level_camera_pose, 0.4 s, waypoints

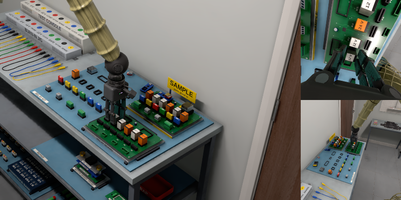R -72 1077 1478, 0 100 -1, -72 -1 -69, 35. Base. Camera 1147, 3 56 83, 100 -6 0
R482769619500600499428499431035 B500500500

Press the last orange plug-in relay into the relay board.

R478763628500600499428499431048
